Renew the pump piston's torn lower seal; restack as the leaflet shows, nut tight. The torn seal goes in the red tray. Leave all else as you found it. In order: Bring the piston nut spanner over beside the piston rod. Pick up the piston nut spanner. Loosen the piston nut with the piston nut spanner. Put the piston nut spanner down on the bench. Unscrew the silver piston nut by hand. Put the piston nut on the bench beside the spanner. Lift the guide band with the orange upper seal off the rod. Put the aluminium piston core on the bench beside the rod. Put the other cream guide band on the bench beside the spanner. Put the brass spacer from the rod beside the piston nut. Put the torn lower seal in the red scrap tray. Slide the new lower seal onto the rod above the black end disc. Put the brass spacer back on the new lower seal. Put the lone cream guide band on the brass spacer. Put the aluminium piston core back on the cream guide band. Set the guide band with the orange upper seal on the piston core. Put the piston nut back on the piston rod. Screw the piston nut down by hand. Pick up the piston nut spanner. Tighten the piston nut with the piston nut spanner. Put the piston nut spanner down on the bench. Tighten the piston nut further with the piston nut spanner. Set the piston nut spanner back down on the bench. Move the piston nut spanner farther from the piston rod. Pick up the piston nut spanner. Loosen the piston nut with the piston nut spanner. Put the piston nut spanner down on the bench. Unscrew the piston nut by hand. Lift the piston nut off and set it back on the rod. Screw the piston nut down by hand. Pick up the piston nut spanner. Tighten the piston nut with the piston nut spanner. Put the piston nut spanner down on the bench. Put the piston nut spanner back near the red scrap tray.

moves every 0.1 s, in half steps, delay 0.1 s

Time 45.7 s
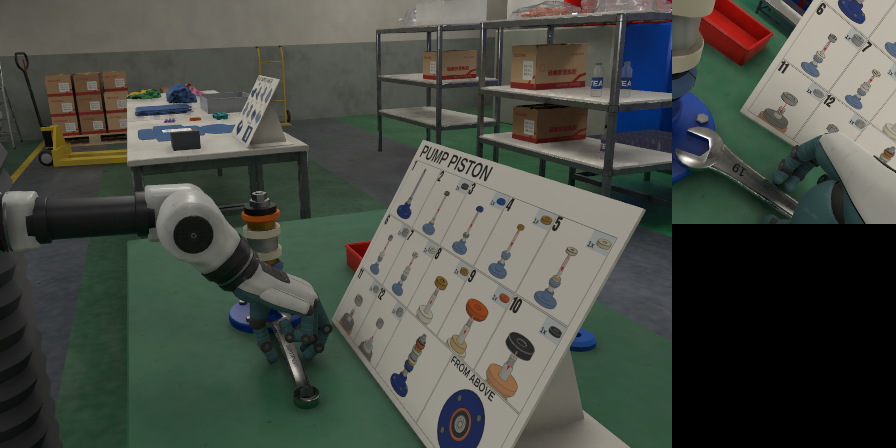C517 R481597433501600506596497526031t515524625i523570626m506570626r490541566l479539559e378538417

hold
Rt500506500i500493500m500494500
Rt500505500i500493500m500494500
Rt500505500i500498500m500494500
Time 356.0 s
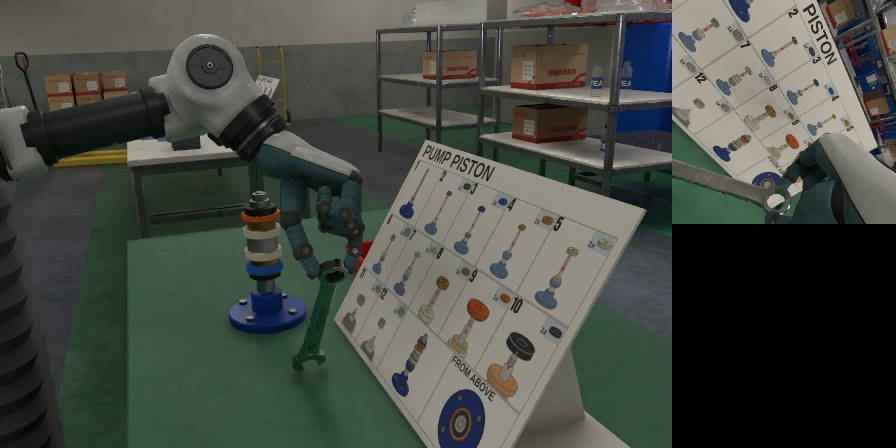C517 R497552399512592462596500530012t515528624i515565625m506545563r490543556l478541551e391520396

R495460509488494496500
R492468518
R488478528496498500500
R484488536500498500500
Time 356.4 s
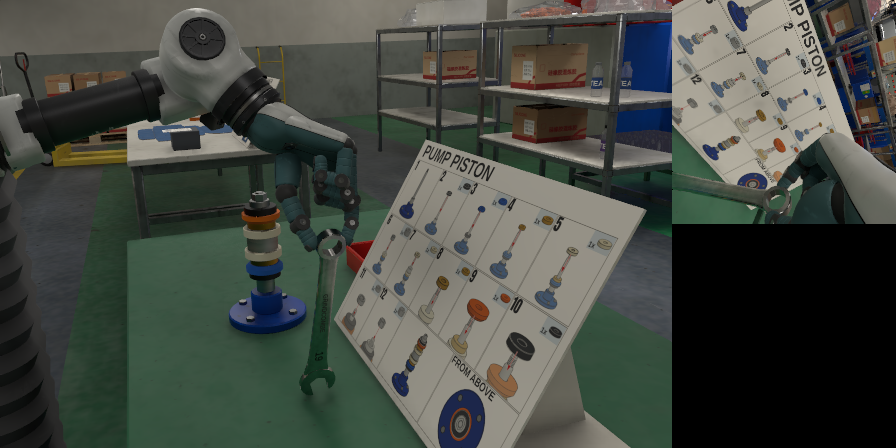C517 R496547401515589457595500532012t515528624i515565625m506545563r490543556l478541551e391519395

R483492543500498500500
R481496546
R481498550
R479500551
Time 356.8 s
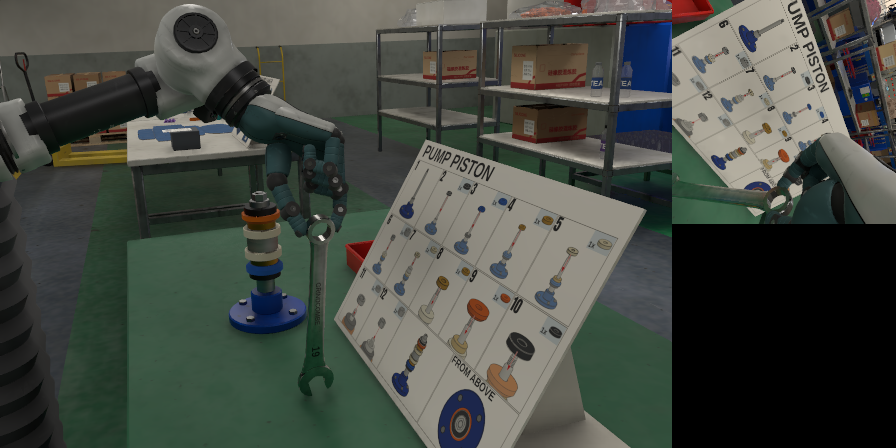C517 R493546408515589457594500533011t514528624i515565625m506545563r490543556l478541551e390522398

R479504551
R479506551
R480508553
R479512556
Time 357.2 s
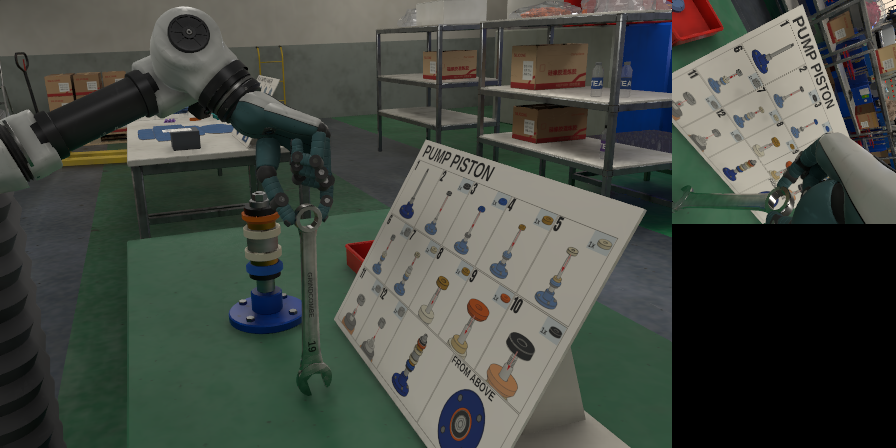C517 R490546418516589457594499533011t513528624i515565625m506545563r490543556l478541551e389528404

R479516556
R477520556
R479522556503500503500t504518495
R478526554510500505500
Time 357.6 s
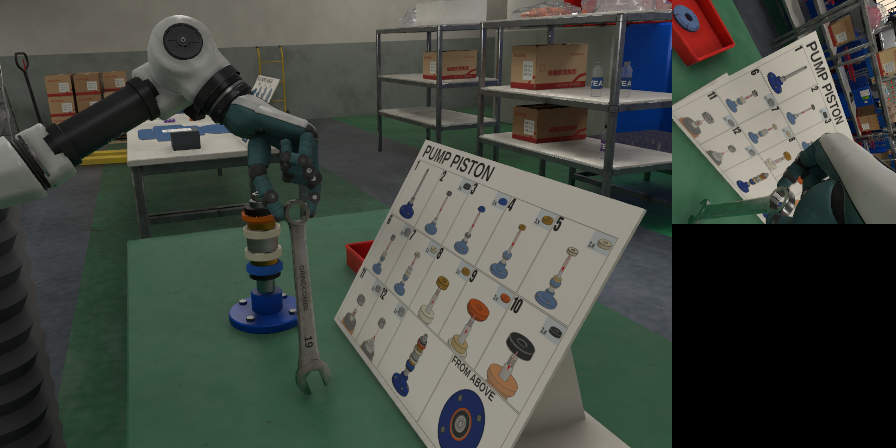C517 R485548430515589458594499533011t514528624i515565625m506545563r490543556l478541551e387537418

R479530551516500507500
R478536549523500510500
R480538548528500512500
R481536546535500512500
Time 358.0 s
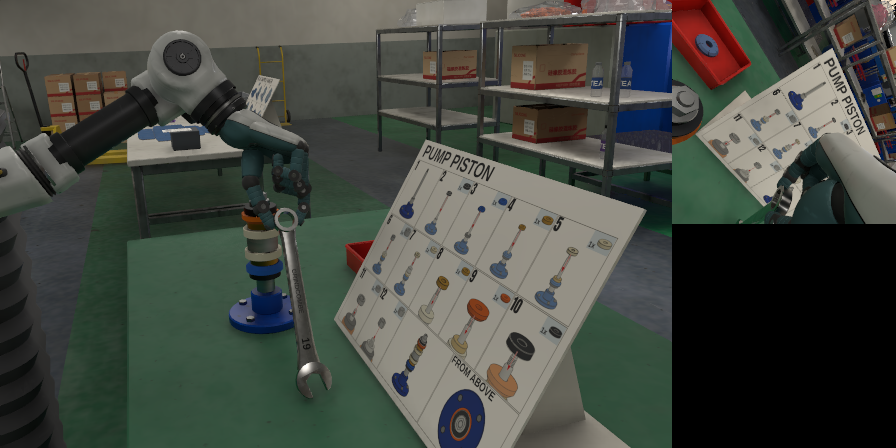C517 R482554439511594468594500533012t515528624i515564625m506545563r490543556l478541551e385539423

R482536541539500513500
R486532531535500512500
R491522521527500509500
R494512513515500505500t502516496i502486496
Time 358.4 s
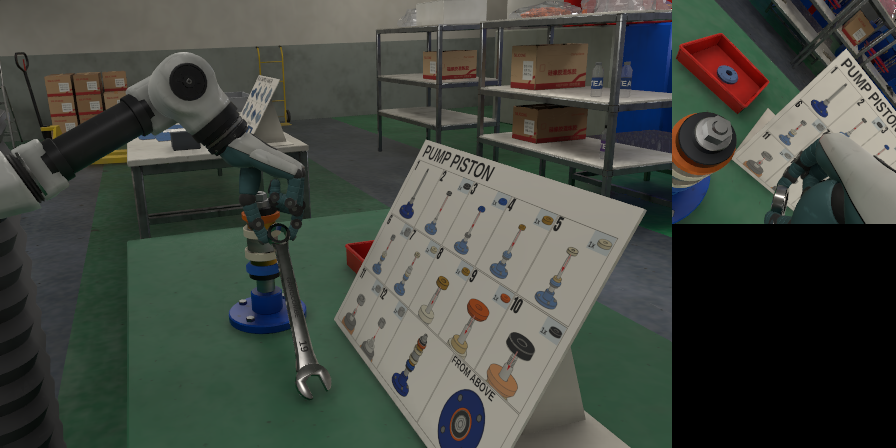C517 R478561447503599490594500533012t515528624i515564625m506545563r490543556l478541551e383539419

Rt501514496i501488496
Rt501509498i501493498m500500499
R499498503
Rt501508498m500500501
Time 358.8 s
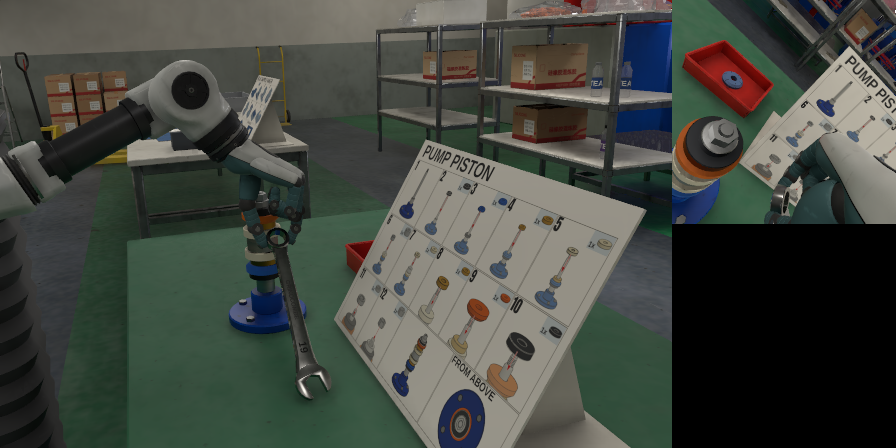C517 R478562448502600495594500533012t515528624i515565625m506545563r490543556l478541551e383539418

R498502505504500500500m500500501r500500501l500500501
R495508509510500503500
R493520516519500505500
R491532521527500509500
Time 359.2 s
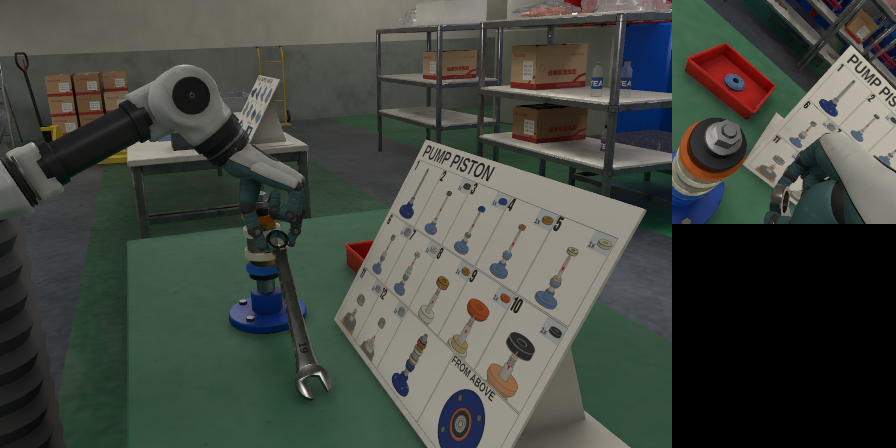C517 R478564449501600499594500533012t515528624i515566625m506545563r490543557l478541551e382539417

R490542523530500510500
R491550521527500509500t501509498i501491498
R492554518523500508500t501511497i501489497
R492556514517500506500t501513497i502487497r500500499
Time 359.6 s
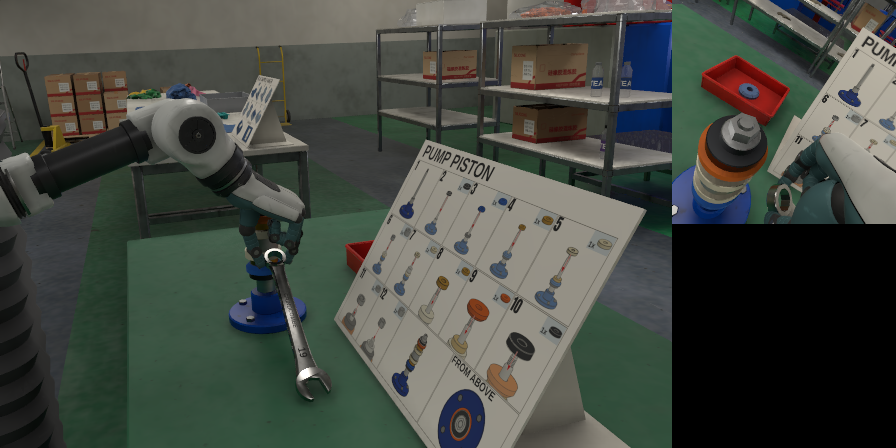C517 R476573454494598517594500533012t515528624i515566625m506545563r490543557l478541552e380538414

R494556511512500504500t501514496i502485496l500500499
R495556509510500503500t500509498i501491498m500500499
R497552508t501508498
R497548508m500501500l501500500
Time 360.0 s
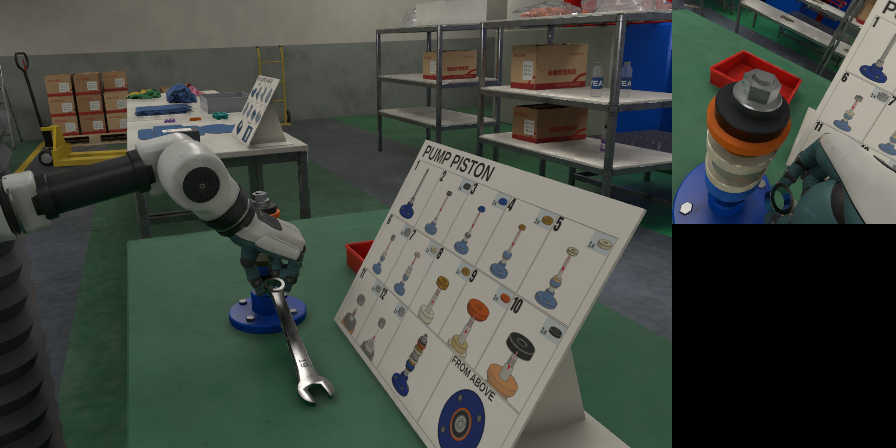C517 R475586456491596526594500533012t515528624i515565626m506545562r490543556l478541551e378540417

R498540507t500508498m500500501l501500501
R498532505
R499520503
R497514503
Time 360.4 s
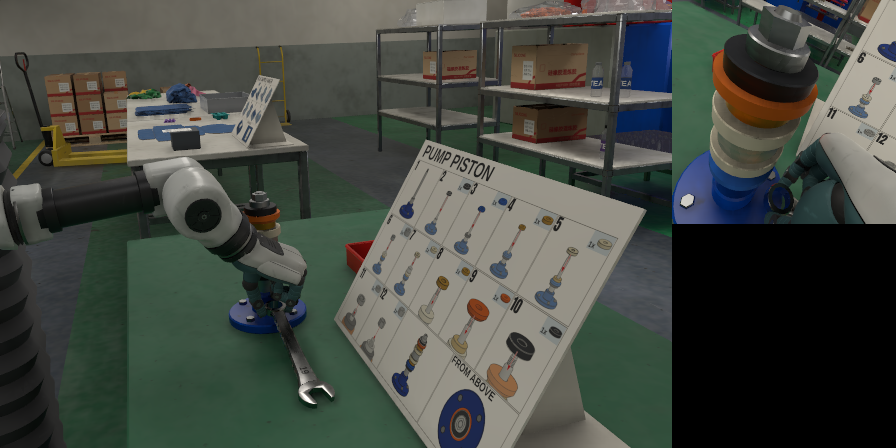C517 R475593457491596526594500533012t515528624i515565626m506545563r490543556l478541551e378541420

R499506503t500504499i500496499
Rt501500500i501500500
Rt500498500i500502500
Rt500496500i500504500
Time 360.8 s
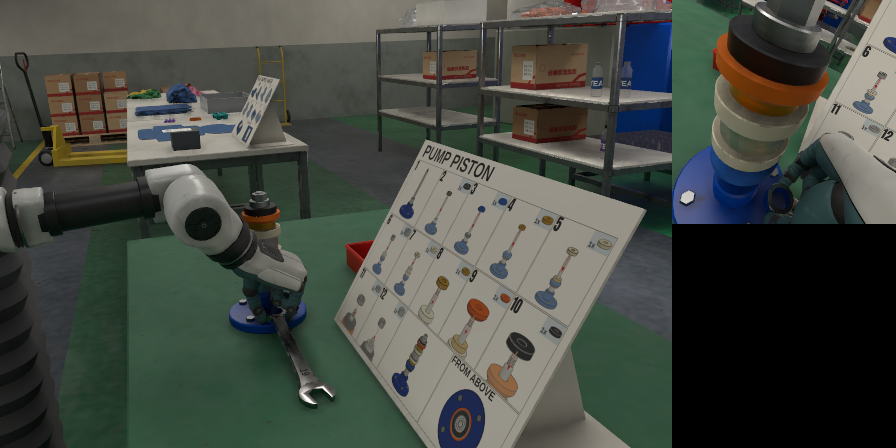C517 R475594457491596526594500533014t515527624i515567626m506545563r490543556l478541551e378542421

Rt500493500i500507500m500500502r500499502l500499502
Rt500495500m500499506r500497503l500499504
Ri500503500m500498507r500498506l500499503
Rm500499507r500499504l501498503
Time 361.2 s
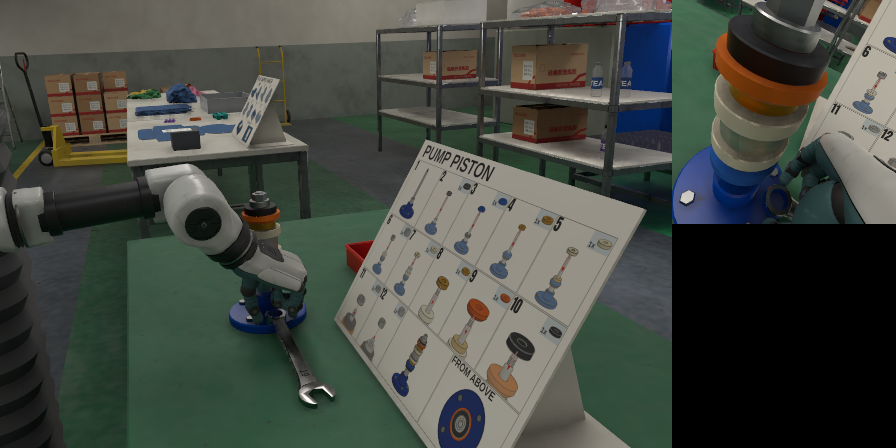C517 R475594457491596526594500533023t515521624i515573626m506544568r490540559l478540554e378542421

Rm500500505l501498503
Rr500500502l501499503
Rr500500502
Rr500500502
Rr500500502l500500501
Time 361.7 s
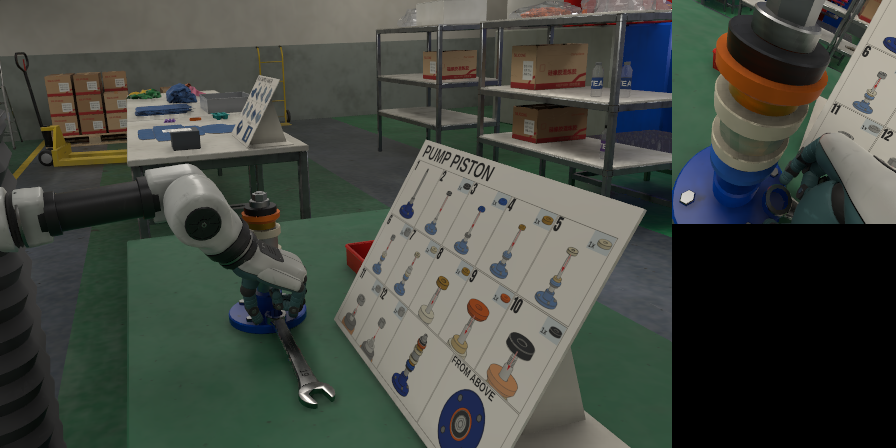C517 R475594457491596526594500533023t515520624i515574626m506543574r490540564l479539558e378542421

hold
R498494501r500500502l500501501
R499488498
R500478496
R503470490
R507464480
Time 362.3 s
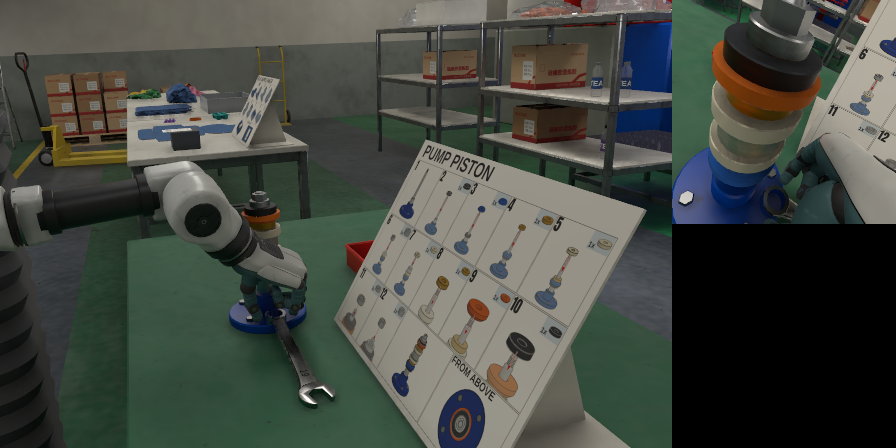C517 R475592456491596526594500533023t515520624i515574626m506543574r490540566l479539559e378541419

R512464465497500499500
R518470448491500495500
R522480436486500491500
R524488429480498488500
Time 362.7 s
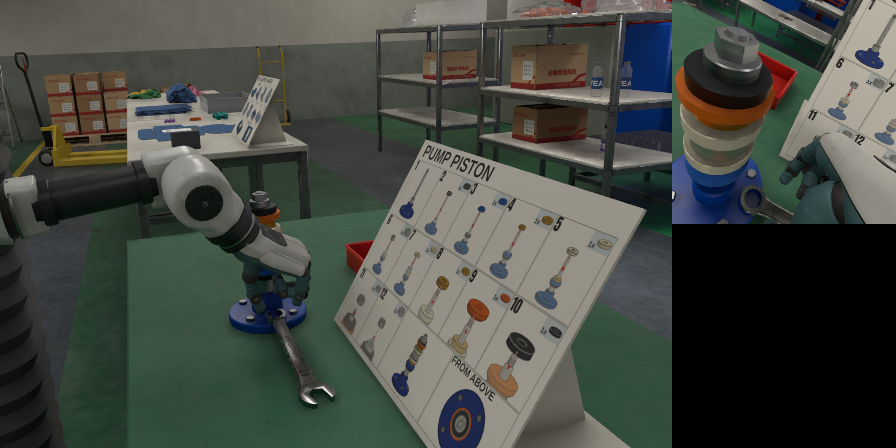C517 R477587450492597524594499533023t515520624i515574626m506543574r490540566l479539559e380538414

R524494429479498489500
R519496443484498491500
R511496461489500494500
R504494483494500496500
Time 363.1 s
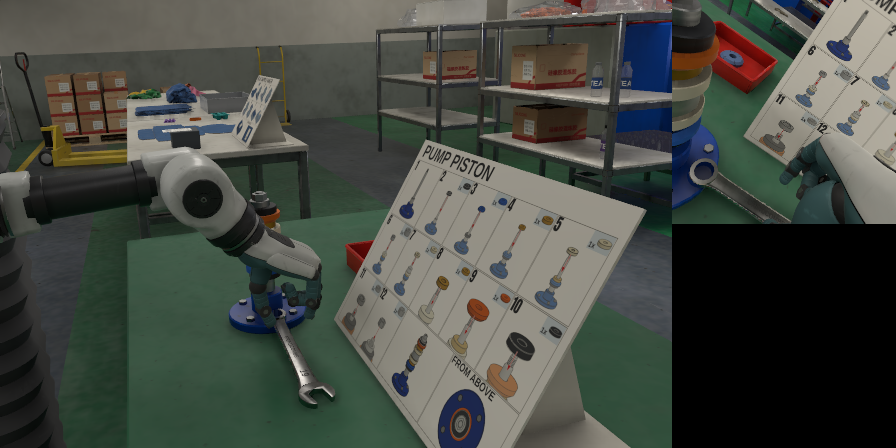C517 R482586436499599511594497535023t515520624i515574626m506543574r490540566l479539559e381535408

R500496496
hold
hold
hold
hold
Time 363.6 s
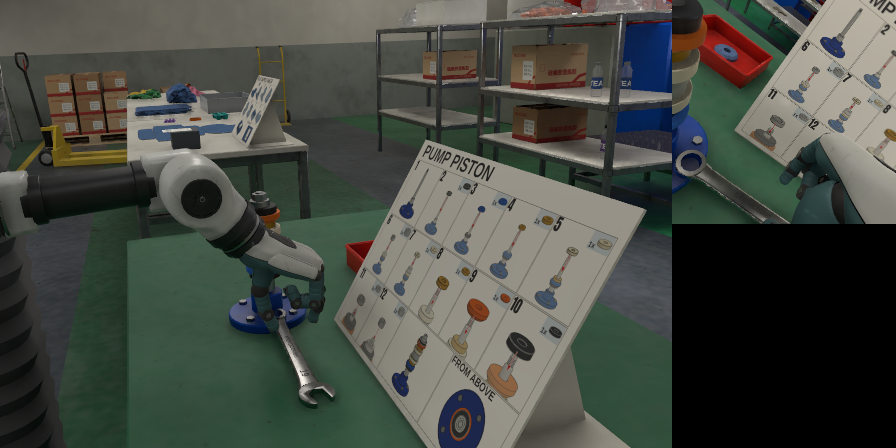C517 R483586434501600509594496535023t515520624i515574626m506543574r490540566l479539559e381534407

hold
R499498503
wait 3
Ri500501500m500500501
Rt500493501i501509501m499501512
Rt500481501i504520501m498512533
Rt500473499i507527499m498541546
Rt500476497i506520497m500554536
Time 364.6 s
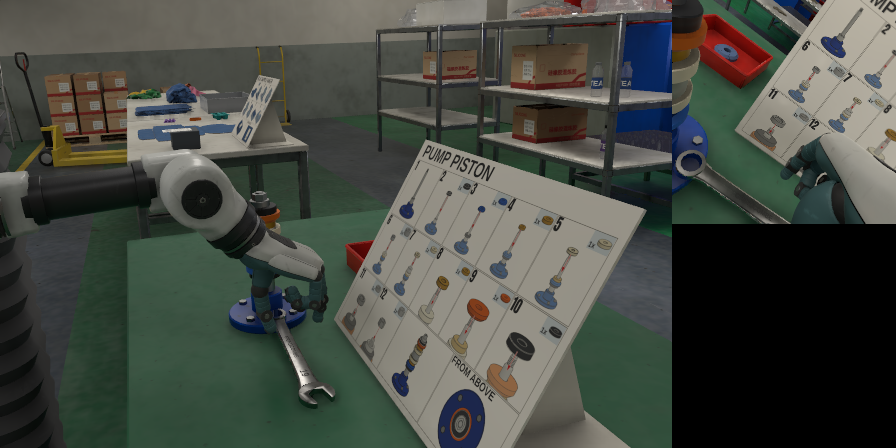C517 R483586434501600509594496535037t515512626i517584627m505545590r490540566l479539559e381534407

Ri505511497m502547515
R498498501m502526502
Rt500498500
hold
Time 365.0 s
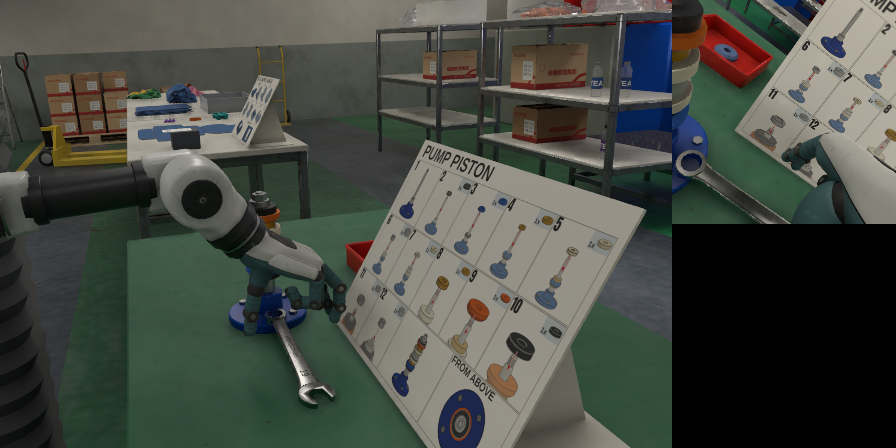C517 R483586434501600509594496535096t515489623i523602626m506603626r490540566l479539559e381534407

hold
hold
R498504501t500503501i500499500m500497500
R496514501t500511502i500491500m500488500
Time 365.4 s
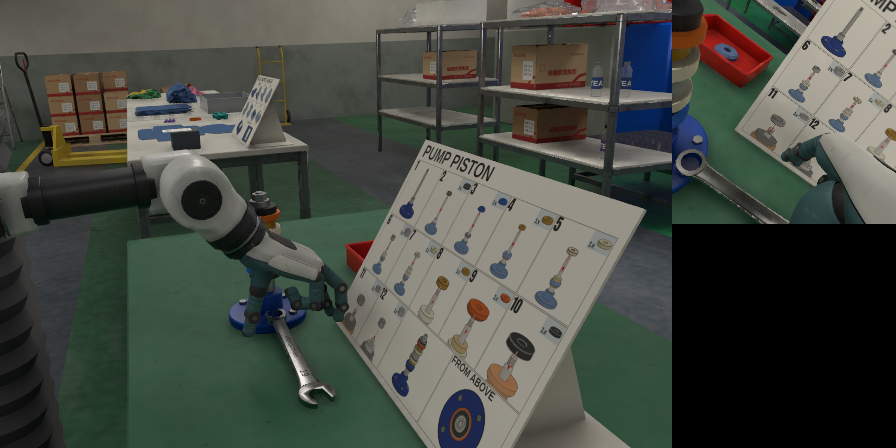C517 R483586434501600509594496535096t515489623i524600626m506605626r490540566l479539559e381534407

R496530501498502501500t500511501
R497540503498504501500t500512500i500494498m500489499
R497538503t500509500i500493499m500488500
R496526501500502500500t500511500i500489500m500488500
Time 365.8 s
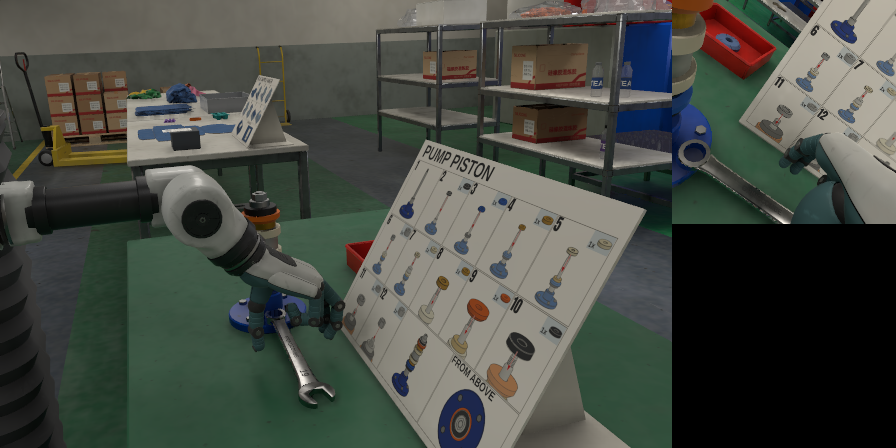C517 R483593434500600508594497533074t515502625i523591625m506591625r490540566l479539559e381536410

R496512501t500511500i500488500m500488500
R496502501500502500500t500510500i500488500m500488500
Rt500510500i500495500m500495500
R498496501t500509500i500495500m500495500
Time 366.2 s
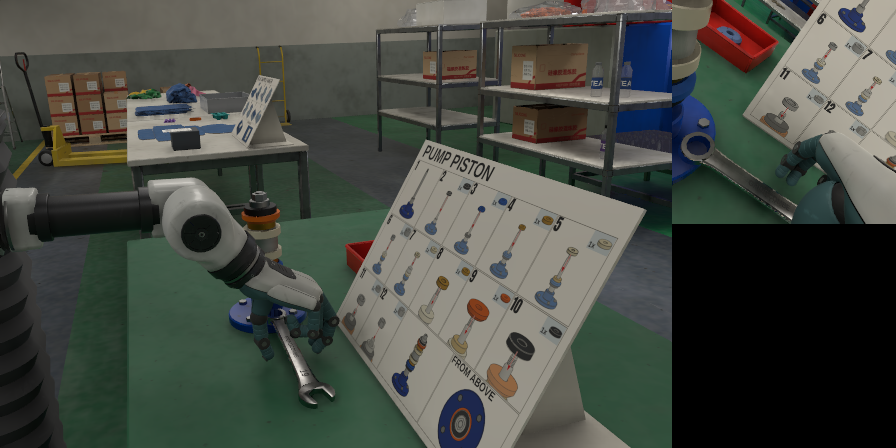C517 R483595434500600508595497532046t515515625i523576625m506576625r490540566l479539559e381537412

Rt500503500i500495500m500495500
Rt500504500i500495500
Rt500503499i500498499m500499499r500500499
Rt501510498i500496499m500496499r500501498l500500498
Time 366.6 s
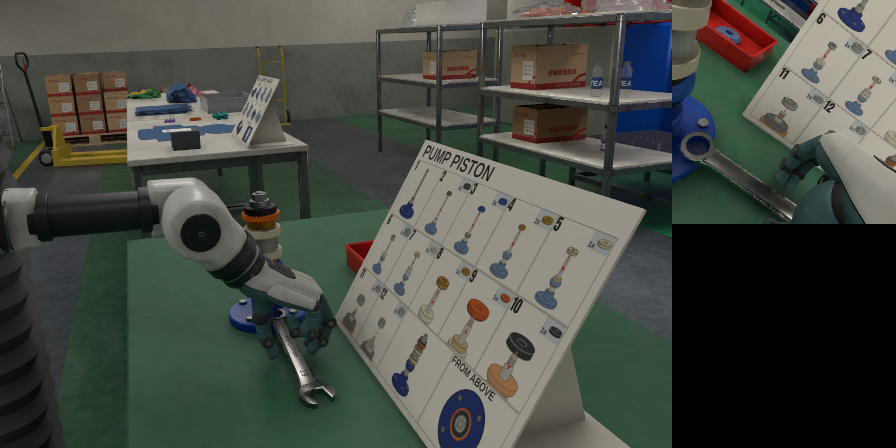C517 R482595434500600508595497532034t515522625i523571625m506571625r490540566l479539559e381537412

Rt500503499i500498500m500498500r500500499l500499500
Rt501506499i500496500m500496500r500500499l500500499
R499502503t500496501i500502501m500502501r500500501l500500501
R499508503
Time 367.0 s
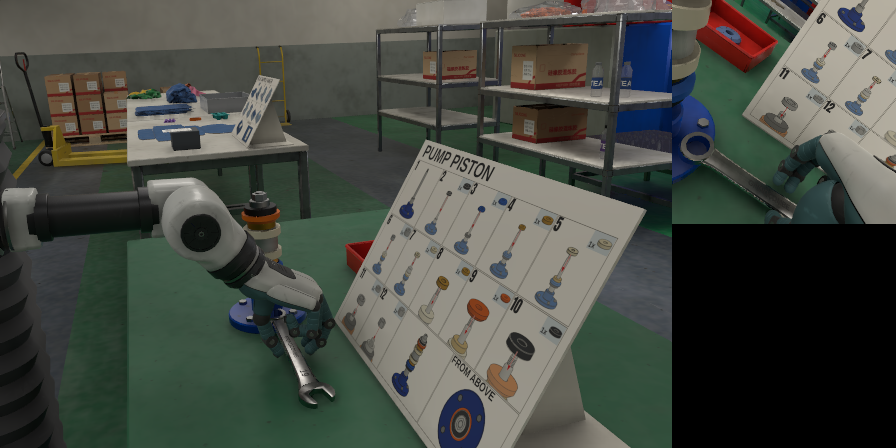C517 R482595434500600508595497532024t516529623i523567625m506567625r490540565l479539559e381537412

R499514503
R500512500
R498506501
hold
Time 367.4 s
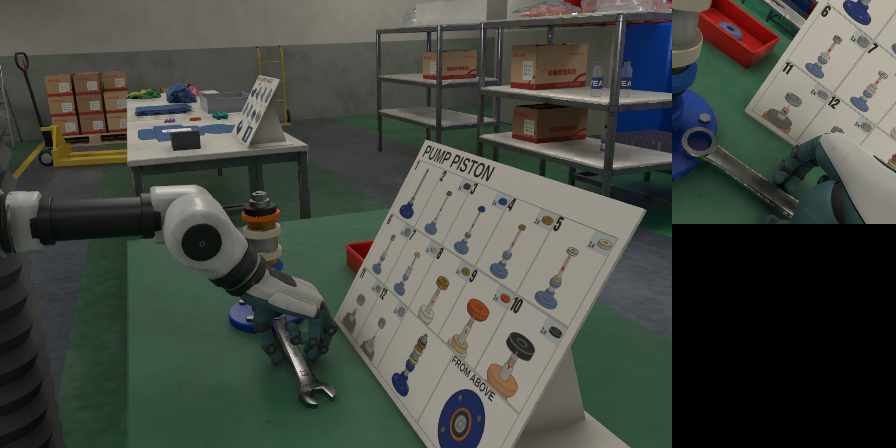C517 R483598434500600508595497532031t516523624i523570626m506570625r490540566l478539559e381538413

hold
Rt499500500m501500500
hold
R498498501
R498494501
R498492501
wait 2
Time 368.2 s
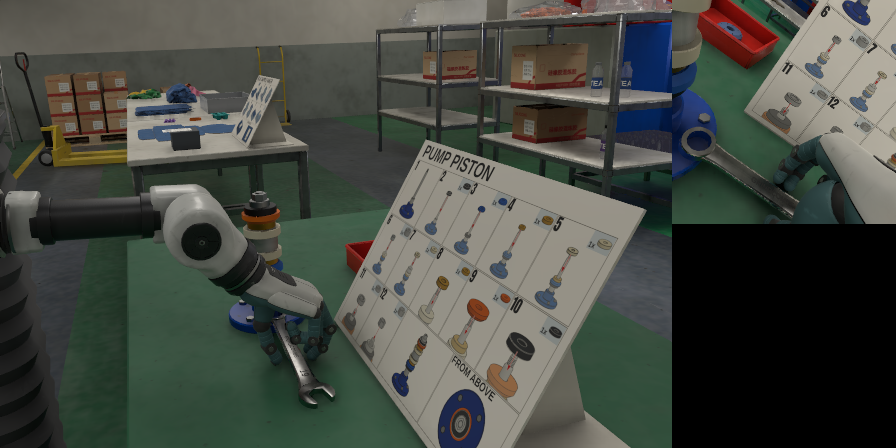C517 R483598434500600508595497532031t515524624i523570626m507570625r490540566l478539559e381537413

Rm499500500
hold
Rt500505500i500494500m500495500
hold
Ri500493500m500495500
Rt500504500i500493500m500495500
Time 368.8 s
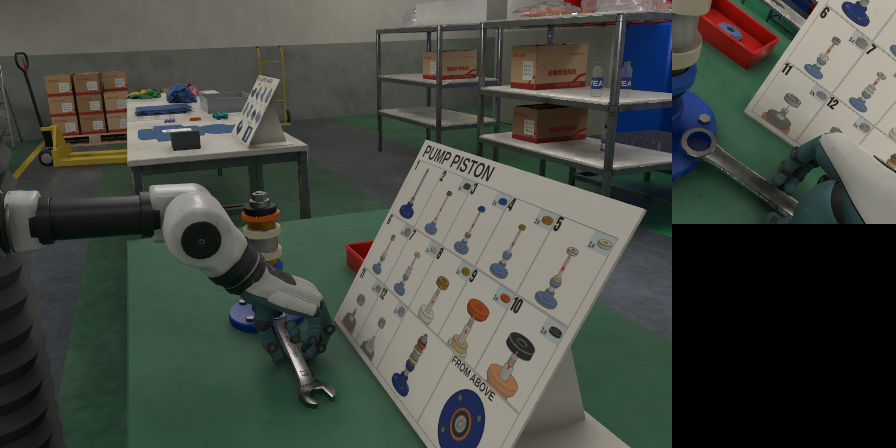C517 R483597434500600508595497532024t515527624i523566626m506566625r490540566l478539559e381537413

Rt500504500i500493500m500495500
Rt500504500i500499499m500495500
Rt500499500
Rt501508498i499493498m500497498r500500499
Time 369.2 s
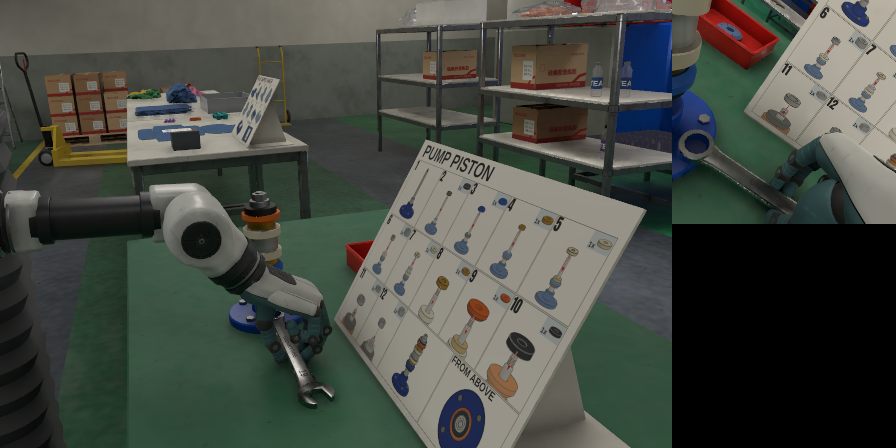C517 R483597434500600508595497532017t515529625i524561626m506561626r490540566l478539559e381537413

Rt502515496i499489498m499494497r500500497l501500497
Rt502521493i498488497m499492496
R499496503r500500497
R499490503i498488496m500492496r500500497l501500498
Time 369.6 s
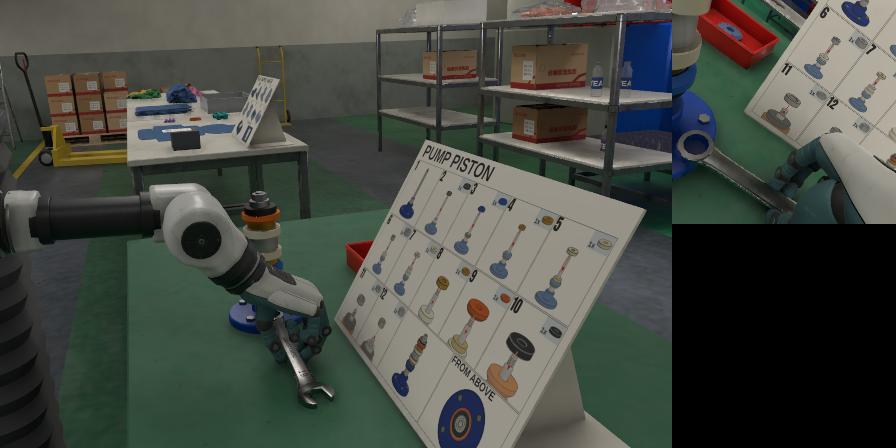C517 R483597434500600508595497532015t515530624i524559626m506560625r490540563l479539557e381537413

R499482503l500500498
R498476501r500500497l500500498
R498474501l500500498
R498480501t503520494r499500497l500501498
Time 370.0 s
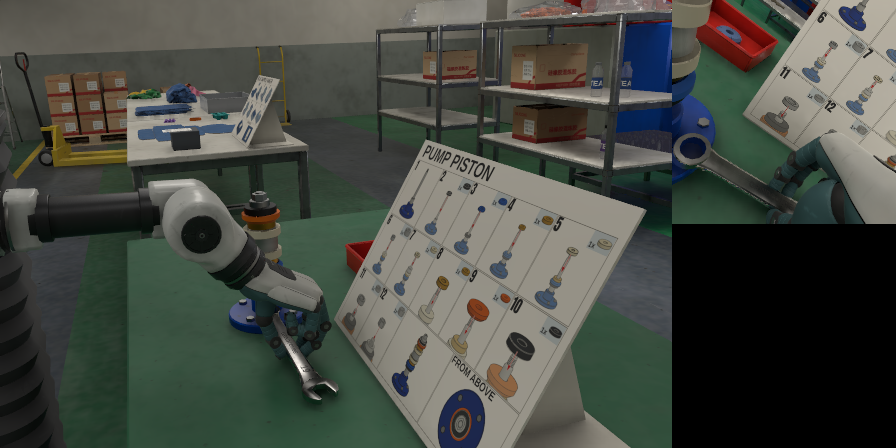C517 R483595434500600508595497532014t514530624i525559626m507560625r491540560l479539555e381537412

hold
R499494503
Rm499492497r500501499l500501498
hold
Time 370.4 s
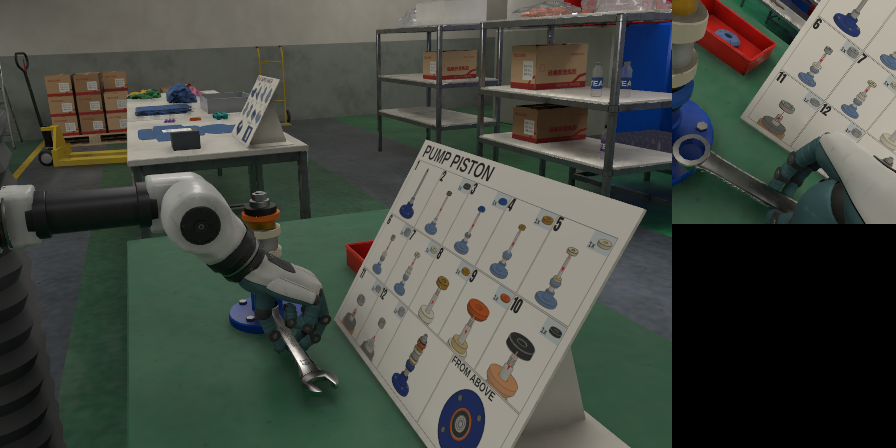C517 R483593434500600508595497532014t514530624i525559626m507560625r490540558l478540553e381537411

hold
R500488496t504524492i497487495m500490496r500502499l500501500
R501476491t505526490i497486494m500489495l500501500
R499458486499494498500t505527490i497485494m499488495
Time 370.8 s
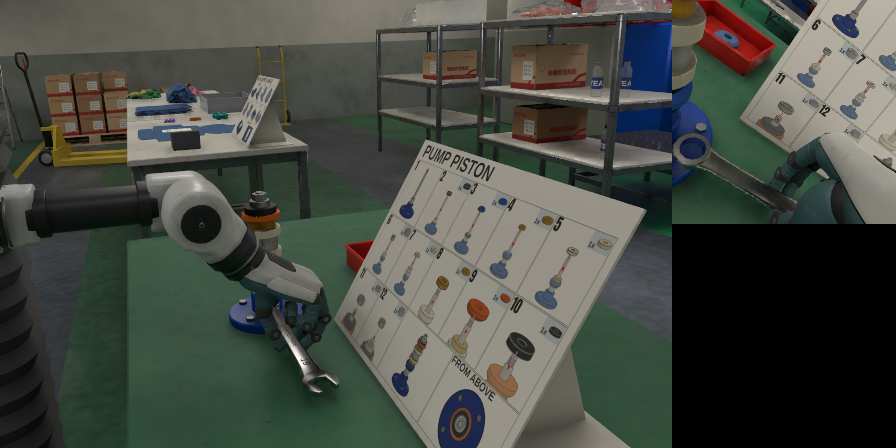C517 R483592433500600508595497532014t514530624i524559626m507560626r490542556l478542551e381536411

R492442486499488498500
R473428502497472499500
R450424526498460501500
R432420546498448501500
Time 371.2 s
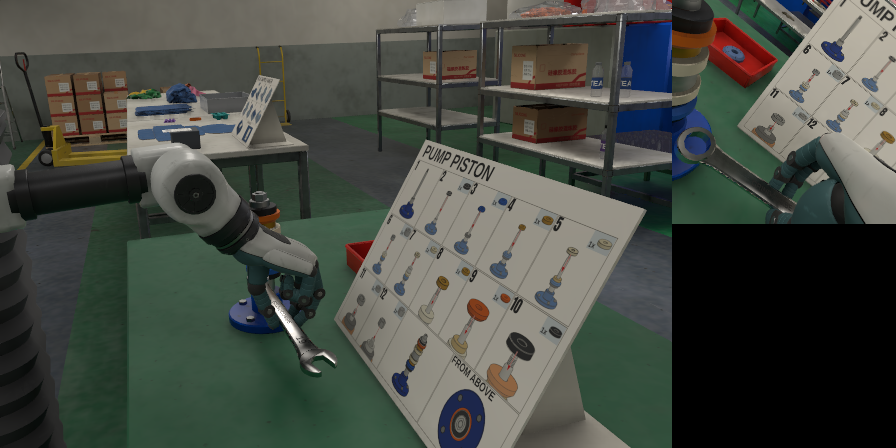C517 R480582432500600507590497543013t515530624i525558626m506560626r490543556l478542551e380532402

R423420556500442500500t503524491i497487495m500489495
R416420561499438498500t501513495
R417424562499440498500i497491497
R417434567497446499500t502514494i497490497m499495498
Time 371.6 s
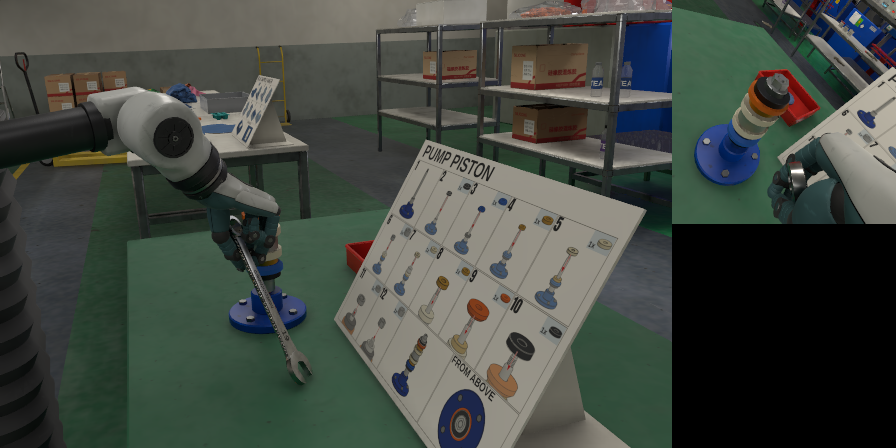C517 R465567442499600506567496574000t516545621i524551624m506551622r490543556l478542551e378521388

R417444573498454501500i497489496
R414454581499460498500t502515493m499494497
R413460585499466498500i497489495
R414466587499470496500
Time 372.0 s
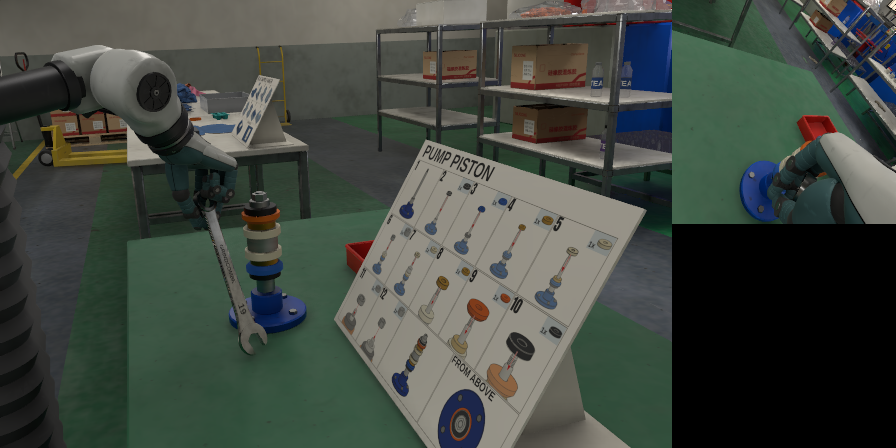C517 R449557456499600504542497591000t516545621i524551625m505550622r490543556l478542551e378514383

R422466582499474496500
R446474566499478498500
R476484548499484498500
R498494529
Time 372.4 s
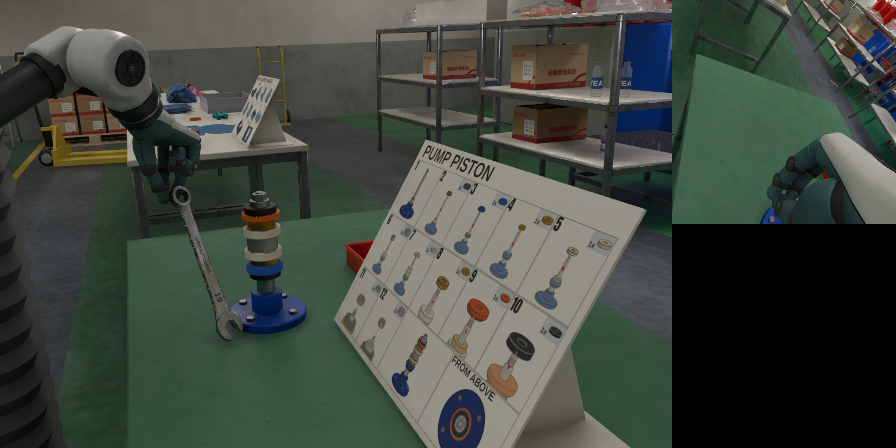C517 R435552470501600503526497596000t515545621i524550624m505549622r490543556l478542551e374528394

R510500513500496500500
R510500505t500496504i500500501m501502504r500498510l501497509
hold
Rt499499502m501500502
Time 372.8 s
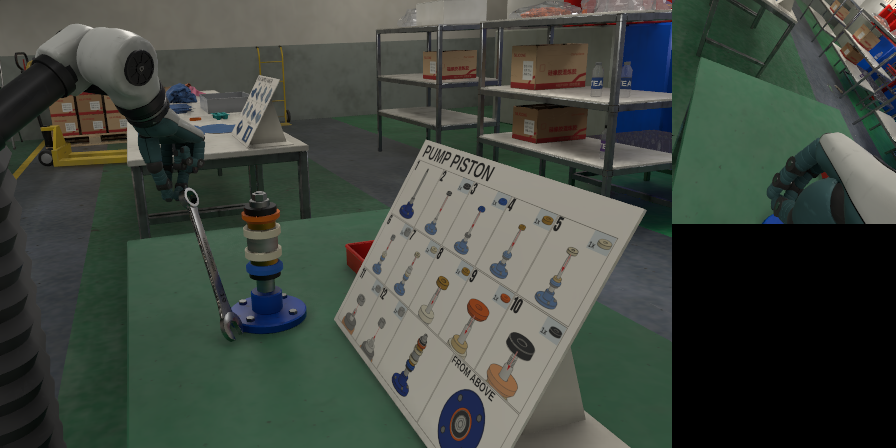C517 R437552472501600503523497597000t516543623i524552626m505551625r490541562l479540556e375533402

Rt500503499i499496499m500498499r500500501l500500501
Rt500508497i498495498m500496498r500500497l501500497
Rt500503499i499497499m500498499
Rt500503499r500500497
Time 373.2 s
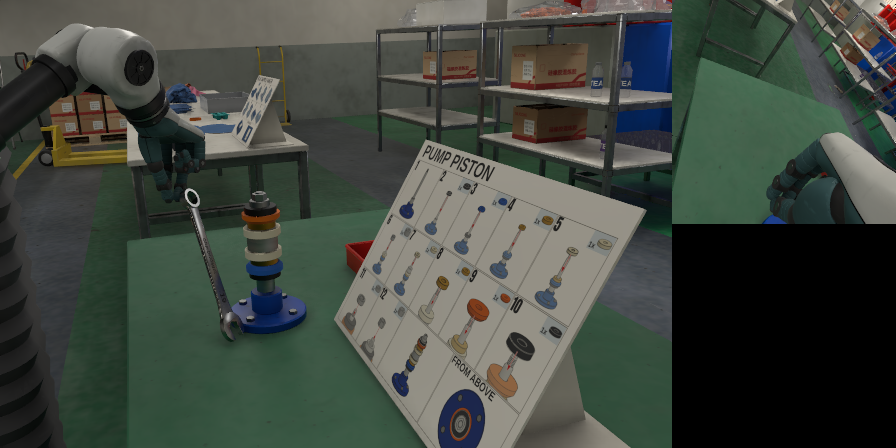C517 R437552472501600503524497597000t515543624i524550626m506551625r490541564l479539558e375534402

Rr500501498l500501498
Rr500501498
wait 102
R503498501 B499501500
R504498499 B499502500
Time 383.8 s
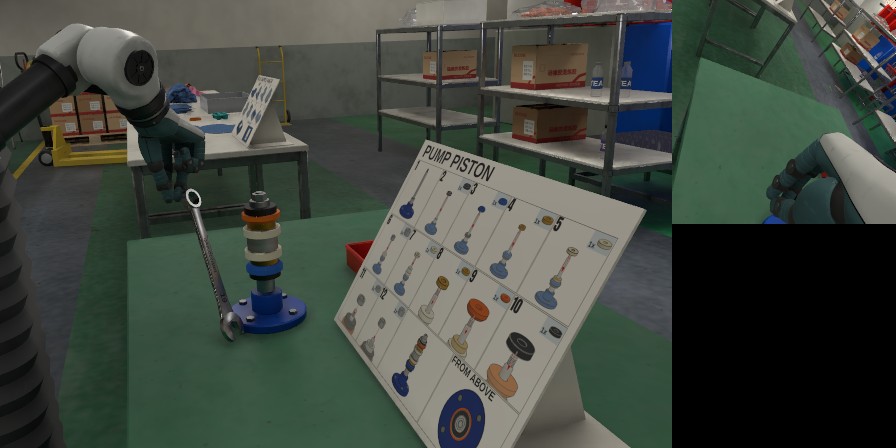C517 R437552472501600503524497597000t515542624i524551626m506551625r490541561l479540555e375534402

R506498498 B498504500
R507498497 B498505500
R509496496 B497506500
R512496493 B496507500
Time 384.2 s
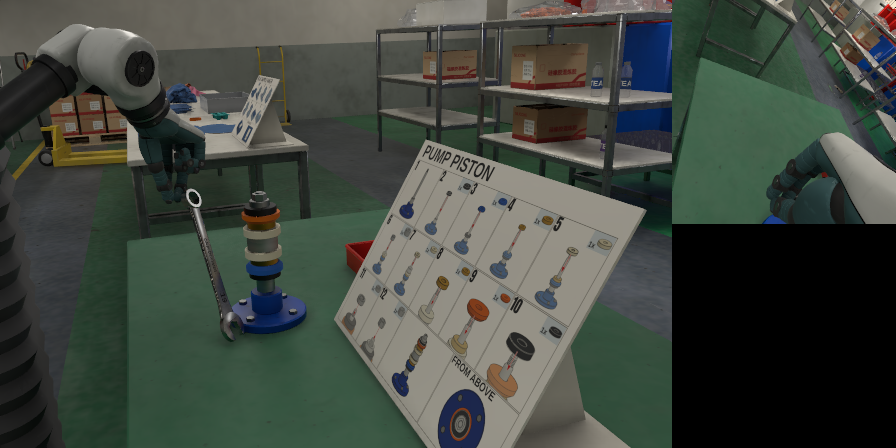C517 R437552472501600503524497597000t515542624i524551626m506551625r490541561l479540555e374533402

R513498490 B495508500
R515498488 B495509500
R516498487 B495509500
R521498488 B494510500
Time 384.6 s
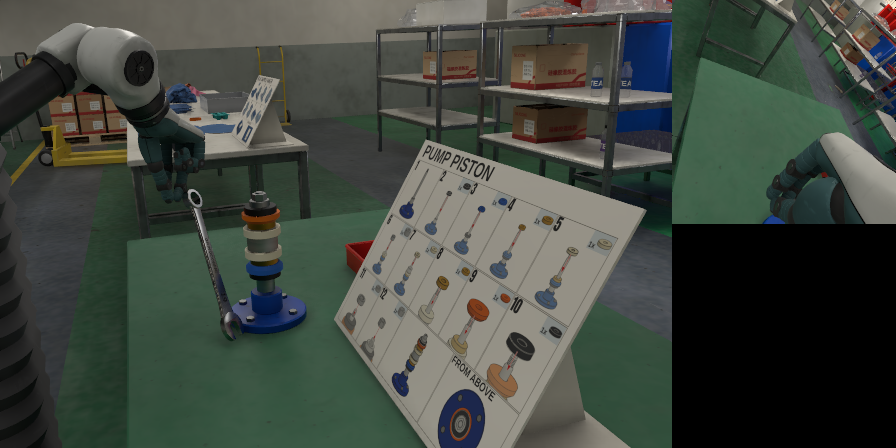C517 R437552472501600503524497597000t515542624i524551626m506551625r490541561l479540555e373529401

R523498487 B494511500
R522498485 B493513500
R524496484 B493514500
R524496484 B492514500
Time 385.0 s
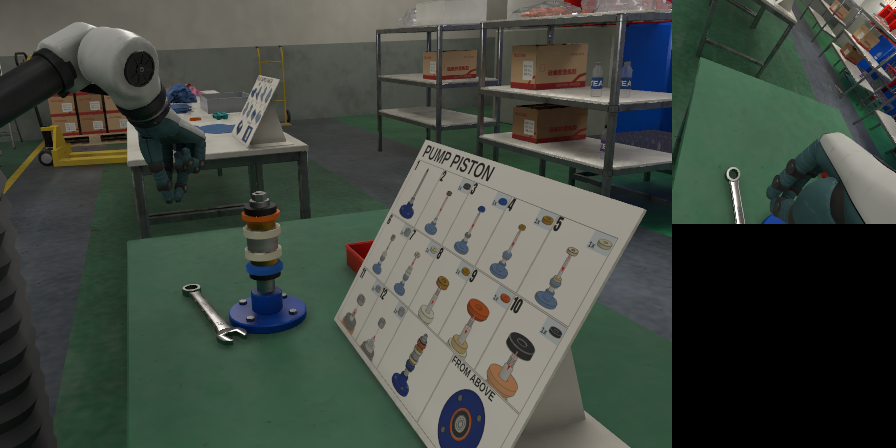C517 R437552472501600503524497597000t515542624i524551626m506551625r490541561l479540555e372526401

R525496482 B492514500
R526498479 B492515500
R529500476 B492515500
R529498480 B492515500
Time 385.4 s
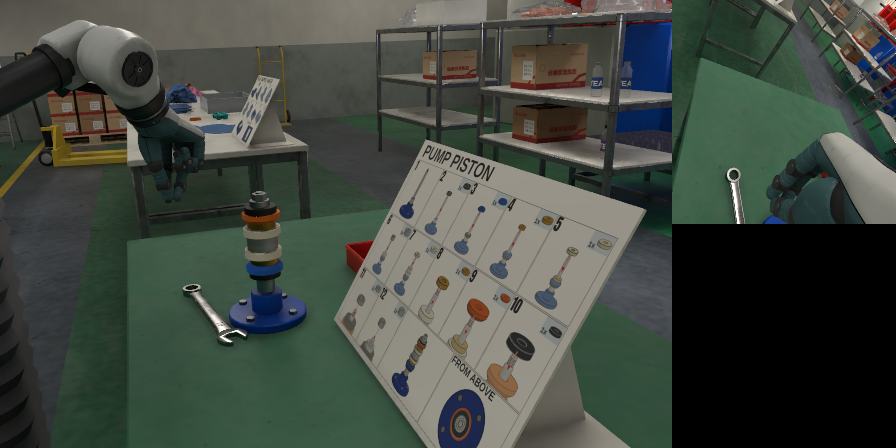C517 R437552472501600503524497597000t515542624i524551626m506551625r490541561l479540555e369522403

R529496480 B491516500
R529496480 B491516500
R527496481 B491516500
R527498481 B492516500
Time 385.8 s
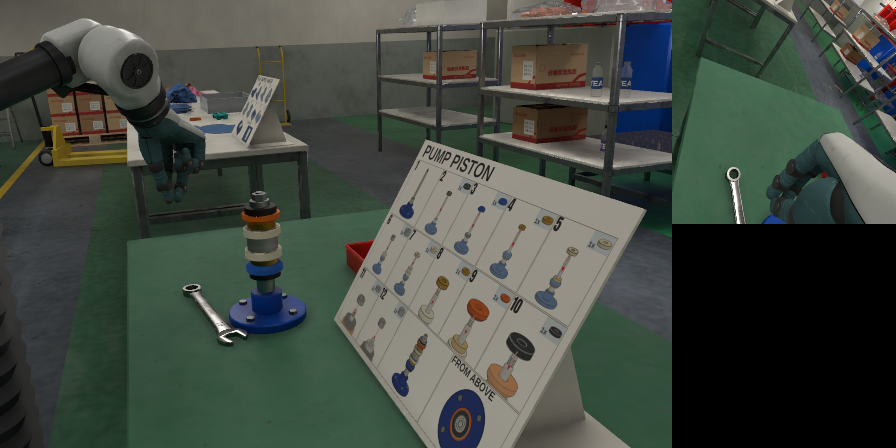C517 R437552472501600503524497597000t515542624i524551626m506551625r490541561l479540555e366520406

R529500476 B492516500
R529498480 B492515500
R528496478 B491515501
R526496479 B492515501
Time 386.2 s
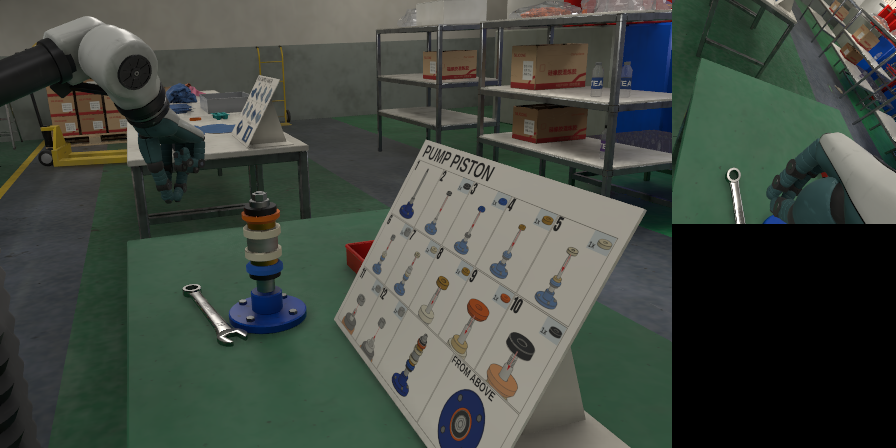C517 R437552472501600503524497597000t515542624i524551626m506551625r490541561l479540555e363518413

R524496480 B492514500
R524498484 B493514499
R524498484 B493513500
R521498483 B493512500
